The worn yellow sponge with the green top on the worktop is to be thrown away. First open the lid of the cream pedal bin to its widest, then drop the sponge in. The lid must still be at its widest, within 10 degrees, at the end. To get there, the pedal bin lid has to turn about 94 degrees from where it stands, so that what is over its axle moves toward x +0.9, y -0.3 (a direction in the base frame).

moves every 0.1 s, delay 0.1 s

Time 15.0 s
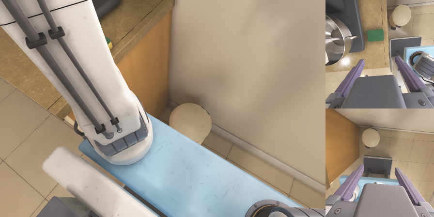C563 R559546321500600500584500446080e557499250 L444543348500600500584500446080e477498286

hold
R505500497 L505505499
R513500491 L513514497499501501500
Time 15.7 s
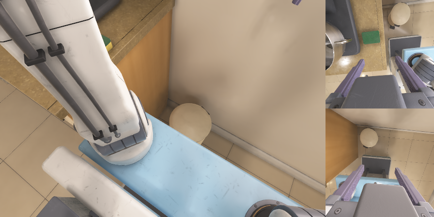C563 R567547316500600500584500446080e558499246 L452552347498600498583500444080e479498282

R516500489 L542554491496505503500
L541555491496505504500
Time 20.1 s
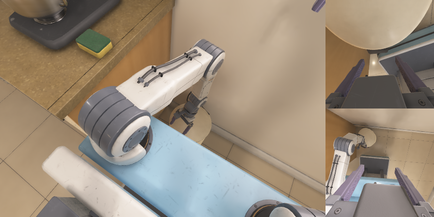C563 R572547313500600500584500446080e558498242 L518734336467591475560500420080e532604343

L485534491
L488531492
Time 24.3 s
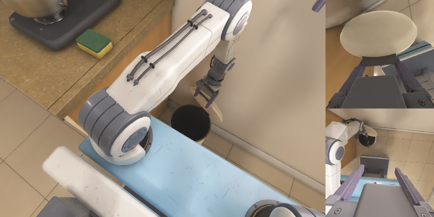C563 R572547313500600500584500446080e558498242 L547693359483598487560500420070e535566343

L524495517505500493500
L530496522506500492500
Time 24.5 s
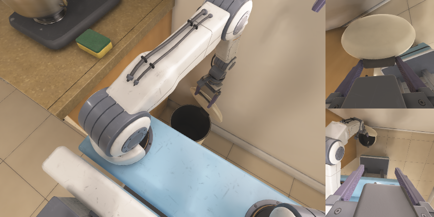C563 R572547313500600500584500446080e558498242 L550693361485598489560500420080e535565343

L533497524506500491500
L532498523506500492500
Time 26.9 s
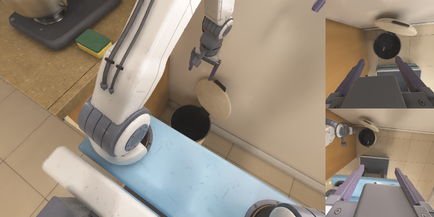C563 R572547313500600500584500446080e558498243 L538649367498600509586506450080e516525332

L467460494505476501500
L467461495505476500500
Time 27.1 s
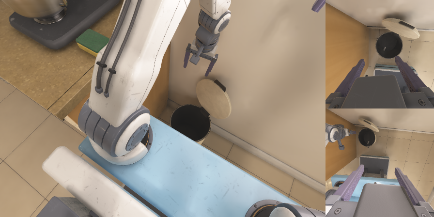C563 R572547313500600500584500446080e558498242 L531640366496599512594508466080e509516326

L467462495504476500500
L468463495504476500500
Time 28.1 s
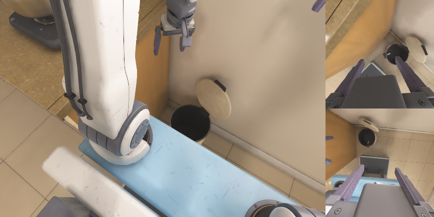C563 R572547313500600500584500446080e558498242 L502611362485597520594507534080e487500301

L459467494505476501500
L457468495505477501500
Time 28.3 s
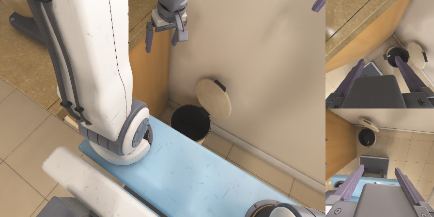C563 R572547313500600500584500446080e558498242 L497607361483596520590506544080e485499298

L455468495505477501500
L451469494505476501500
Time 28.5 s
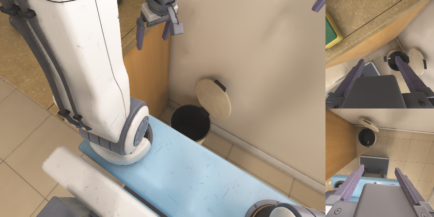C563 R572547313500600500584500446080e558498243 L490602360480596521583505556080e482498293

L447468494505476501500
L442470494505477501500
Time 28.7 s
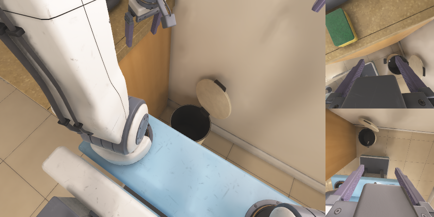C563 R572547313500600500584500446080e558498243 L480595359476595520572503569080e479498285

L440471495504478501500
L442476495503483501500
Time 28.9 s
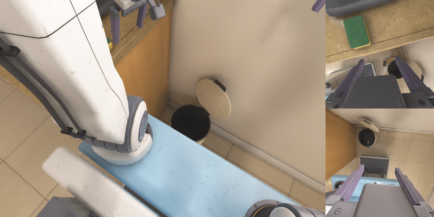C563 R572547313500600500584500446080e558498243 L473591358475595520565502576080e478498282

L448480496502488501500
L459486497
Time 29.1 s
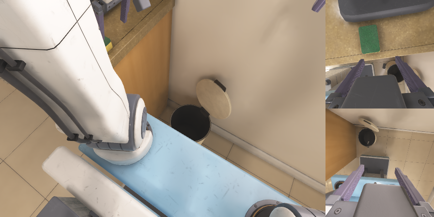C563 R572547313500600500584500446080e558498242 L463587357473594519557500582080e478498279

L470491499
L482495500
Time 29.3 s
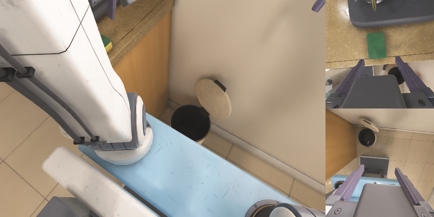C563 R572547313500600500584500446080e558498242 L455585357472594518554500584080e479498277

L491498500
hold
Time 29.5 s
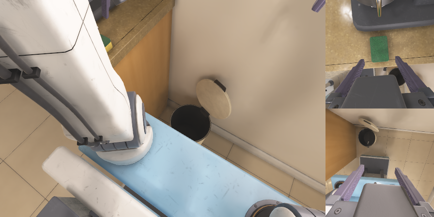C563 R572547313500600500584500446080e558498242 L453584357471594518554500584080e479498277

hold
hold
L498510502
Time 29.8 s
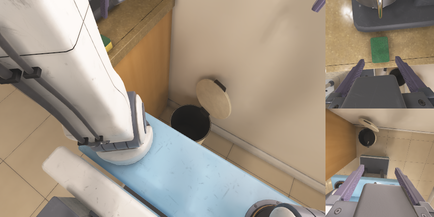C563 R572547313500600500584500446080e558498242 L453584357471594518554500584080e479498277

L495521504
L492532506
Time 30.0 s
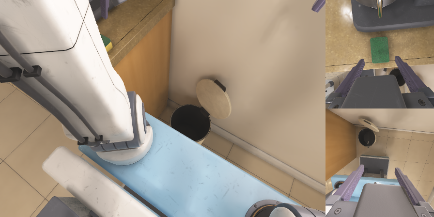C563 R572547313500600500584500446080e558498242 L452587357471594518554500584080e479498279

L490538507
L490537507
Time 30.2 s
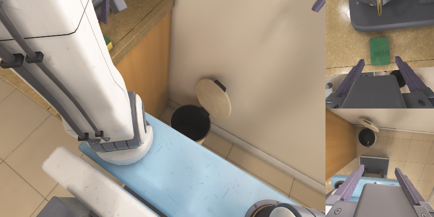C563 R572547313500600500584500446080e558498242 L451591358471594518554500584080e479498281

L491533506
L493526505
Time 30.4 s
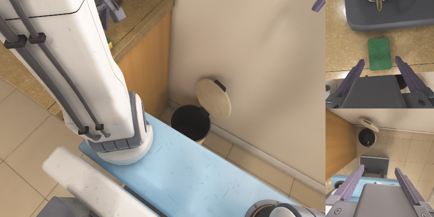C563 R572547313500600500584500446080e558498242 L449599360471594518554500584080e478498288

L494521504
L496514503
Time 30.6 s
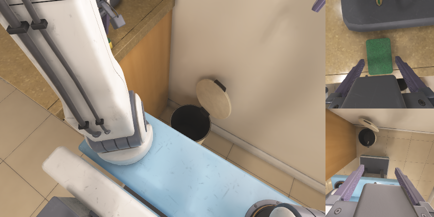C563 R572547313500600500584500446080e558498242 L448602360471594518554500584080e477498290

hold
L499502500
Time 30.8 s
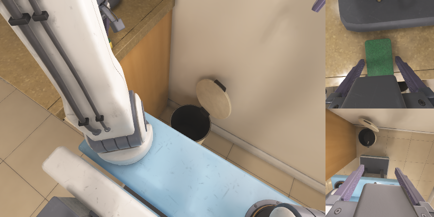C563 R572547313500600500584500446080e558498242 L448604361471594518554500584080e477498293

hold
hold
hold
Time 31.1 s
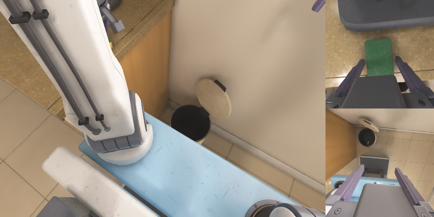C563 R572547313500600500584500446080e558498242 L447605361471594518554500584080e477498293

L500500500500500500460
L500501500500500500460
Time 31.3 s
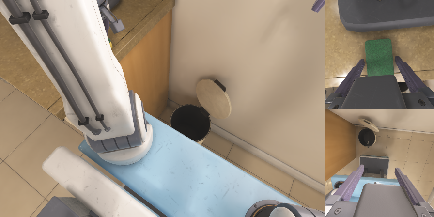C563 R572547313500600500584500446080e558498242 L447605361471594518554500584080e477498293

L500502500500500500460
L500502500500500500490
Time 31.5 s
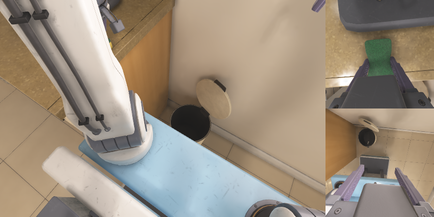C563 R572547313500600500584500446080e558498242 L447605361471594518554500584045e477498293

L500502500500500500490
L500499500500500500490
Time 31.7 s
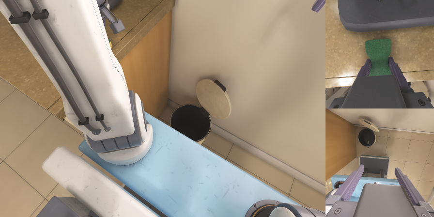C563 R572547313500600500584500446080e558498243 L447605361471594519554500584038e477498293

L500492500500500500490
L501482500500500500490
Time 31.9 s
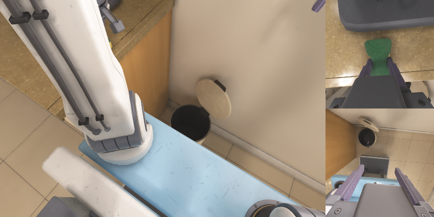C563 R572547313500600500584500446080e558498243 L447604361471594519554500584033e477498293

L504471500500500500490
L508463499500500500490
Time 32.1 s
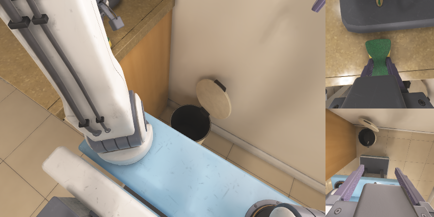C563 R572547313500600500584500446080e558498242 L447601361471594519554500584028e477498292

L513463499500500500490
L516468498500500499490
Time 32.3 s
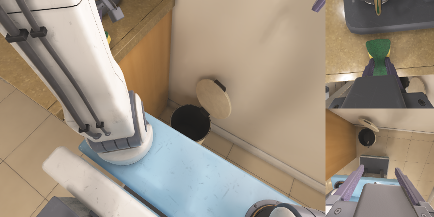C563 R572547313500600500584500446080e558498242 L449593361471594519554500584025e478498285

L517477498500500499490
L515484499500500500490
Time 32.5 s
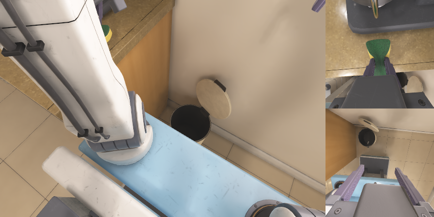C563 R572547313500600500584500446080e558498242 L452590361471594519554500584022e479498284

L510491500500500500490
L505496500500500500490
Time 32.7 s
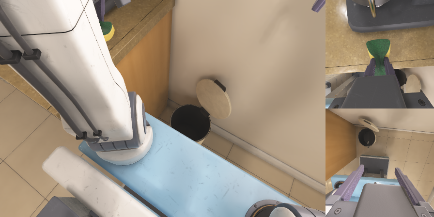C563 R572547313500600500584500446080e558498242 L455587360471594519554500584021e479498281

L501499500500500500490
L500500500500500500490
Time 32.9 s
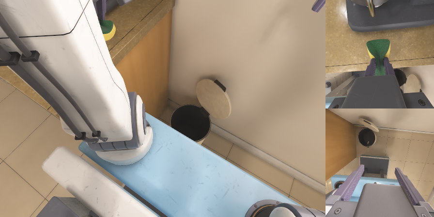C563 R572547313500600500584500446080e558498242 L455587360471594519554500584020e479498281

L500500500500500500490
hold
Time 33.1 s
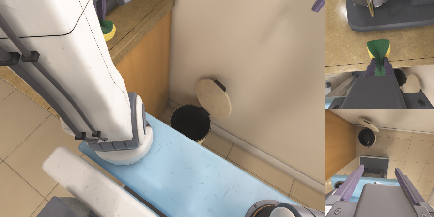C563 R572547313500600500584500446080e558498242 L455587360471594519554500584018e479498281

L500500500500500500491
L501500500500500500493
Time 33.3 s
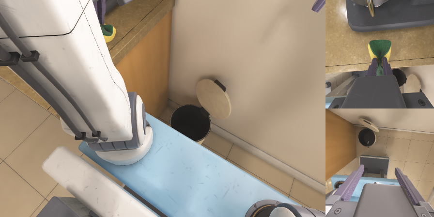C563 R572547313500600500584500446080e558498242 L455587360471594519554500584012e479498281

L511501500500500500494
L524503500
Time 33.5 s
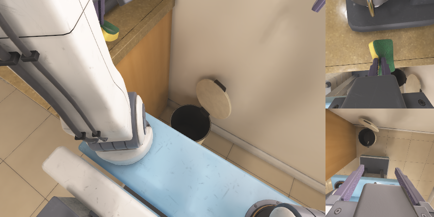C563 R572547313500600500584500446080e558498242 L456587360471594519554500584007e479498281

L542508501499503500500
L556513501498506499500
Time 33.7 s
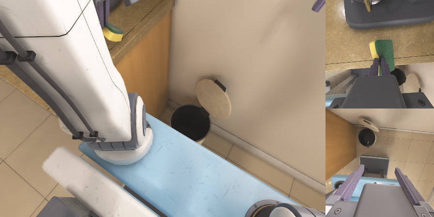C563 R572547313500600500584500446080e558498242 L461588361471594519555500584007e478498281

L564519502497511499500
L567524501496514498500
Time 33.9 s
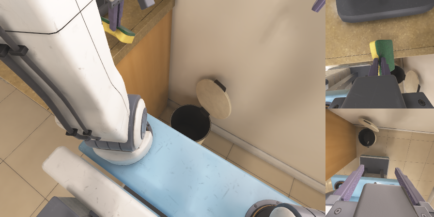C563 R572547313500600500584500446080e558498242 L469590361472594519557501582007e478498282

L567531502495518498500
L566536502495520498500
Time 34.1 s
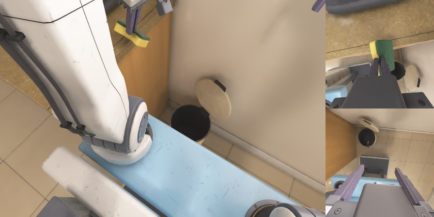C563 R572547313500600500584500446080e558498242 L480594361474595519564502577007e479498286

L563542502494522497500
L559547502494523497500
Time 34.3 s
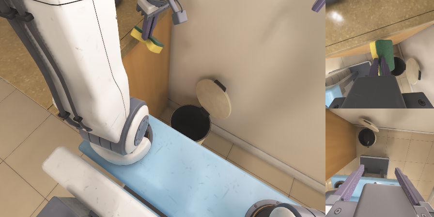C563 R572547313500600500584500446080e558498242 L493601362477596519575504566007e483499295

L554551501493524497500
L550554501494524497500
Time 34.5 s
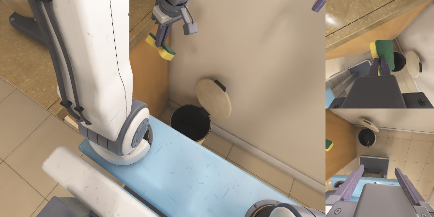C563 R572547313500600500584500446080e558498242 L500607362480596518581505559007e485499298

L545556501494524497500
L541558501494525497500
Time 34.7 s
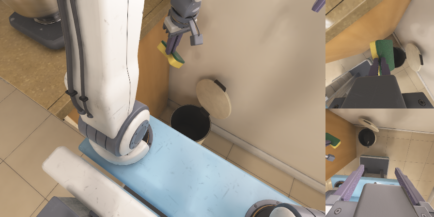C563 R572547313500600500584500446080e558498242 L508616362484597517588507547007e491501305

L537560500493525497500
L534561499493525497500
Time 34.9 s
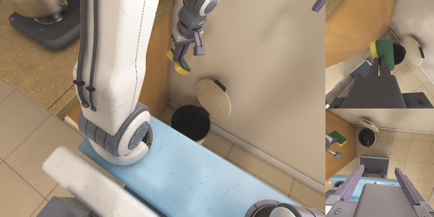C563 R572547313500600500584500446080e558498242 L517628362488598515595507530007e500507316

L531563499494525497500
L529565498494524497500
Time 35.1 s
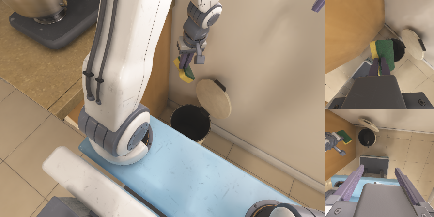C563 R572547313500600500584500446080e558498242 L522639362491599512599507516007e506513323

L526567498494524498500
L524569497494524498500
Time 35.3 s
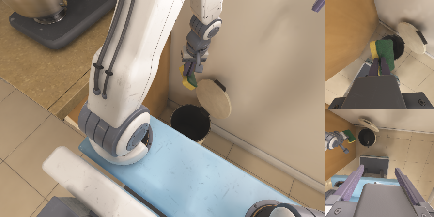C563 R572547313500600500584500446080e558498242 L526647362493599510600506506007e509516327

L521570496494523498500
L518570495494522497500
